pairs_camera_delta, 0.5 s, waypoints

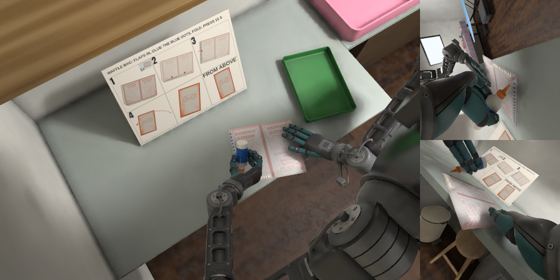R 324 42 1296, -18 20 96, -76 -65 -1, 29, tips 55 104 74, 27 143 97, 4 154 102, -18 144 99. L 104 57 1184, -13 -68 72, -99 1 -17, 29, tips 15 -20 124, 21 -64 125, 4 -64 125, -12 -63 121. Base. Camera 2070, 0 -35 -94

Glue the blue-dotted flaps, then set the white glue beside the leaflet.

R: position x=+4 y=+4 z=+4 rotation rx=-1.4 ry=+1.5 rz=-0.7 grip=-14 thumb thumb_x=+0 thumb_y=+0 thumb_z=+0 index index_x=+0 index_y=+0 index_z=+0 middle middle_x=+1 middle_y=-14 middle_z=+13 ring ring_x=+0 ring_y=+4 ring_z=-6 | L: position x=-1 y=+0 z=+12 grip=-15 thumb thumb_x=-1 thumb_y=-12 thumb_z=-2 index index_x=+0 index_y=+5 index_z=-1 middle middle_x=+0 middle_y=+3 middle_z=-1 ring ring_x=+0 ring_y=+3 ring_z=-1
